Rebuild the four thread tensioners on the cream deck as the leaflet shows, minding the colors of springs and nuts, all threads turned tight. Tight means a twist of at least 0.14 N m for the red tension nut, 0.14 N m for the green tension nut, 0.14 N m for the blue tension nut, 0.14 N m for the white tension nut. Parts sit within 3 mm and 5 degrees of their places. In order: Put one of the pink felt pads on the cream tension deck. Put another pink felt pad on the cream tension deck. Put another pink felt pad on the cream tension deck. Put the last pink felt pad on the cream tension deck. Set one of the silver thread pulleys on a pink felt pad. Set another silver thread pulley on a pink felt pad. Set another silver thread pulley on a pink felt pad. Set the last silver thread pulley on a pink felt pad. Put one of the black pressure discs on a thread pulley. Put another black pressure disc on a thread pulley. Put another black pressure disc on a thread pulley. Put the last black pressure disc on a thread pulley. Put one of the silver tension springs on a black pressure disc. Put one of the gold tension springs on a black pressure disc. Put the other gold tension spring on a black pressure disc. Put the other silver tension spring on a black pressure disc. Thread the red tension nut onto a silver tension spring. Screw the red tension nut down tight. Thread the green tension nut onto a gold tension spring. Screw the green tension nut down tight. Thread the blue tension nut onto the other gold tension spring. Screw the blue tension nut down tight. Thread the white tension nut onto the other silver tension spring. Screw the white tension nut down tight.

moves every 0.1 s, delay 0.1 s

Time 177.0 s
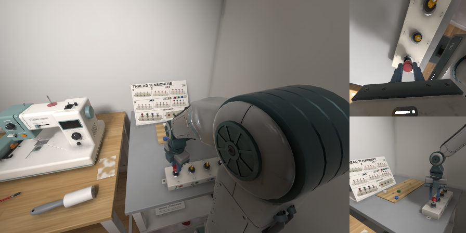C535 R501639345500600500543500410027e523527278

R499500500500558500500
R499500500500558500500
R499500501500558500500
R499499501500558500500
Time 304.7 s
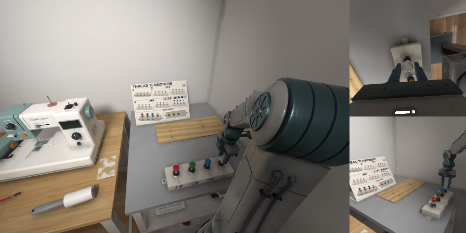C535 R558640357500600500532500405036e540529288

R501500499500449500500
R500500500500467500500
R500500500500486500500
hold
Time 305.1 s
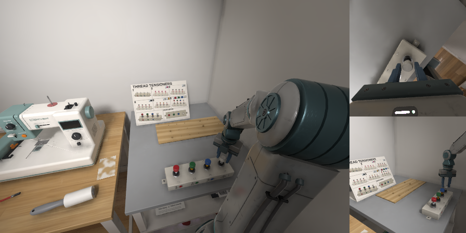C535 R558640357501600500579499439036e541529288

R500500500500500500464
hold
hold
hold
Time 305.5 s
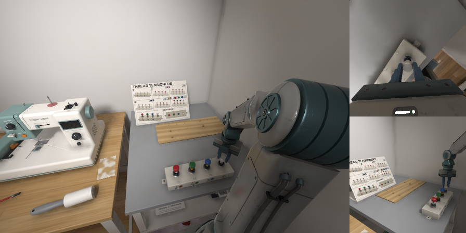C535 R558640357501600500580499440027e541529288

R500500500500504500500
R500500500500522500500
R500500500500543500500
R500500500500554500500
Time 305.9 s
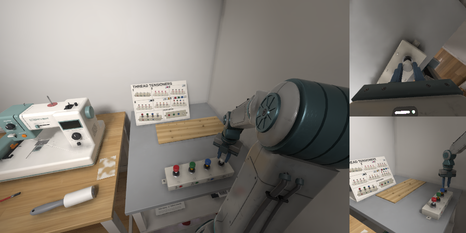C535 R558640357501600500573500431027e541529288

R500500500500556500500
R500500500500556500500
R500500500500556500500
R500500499500556500500
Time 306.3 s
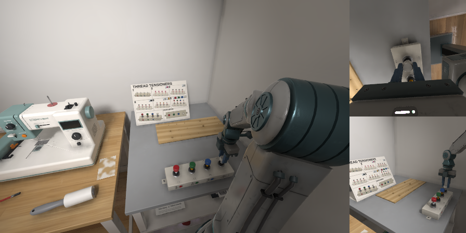C535 R558640357501600500493500400027e539529289

R500500499501556500500
R500500499501556500500
R500500499500556500500
R500500499500556500500
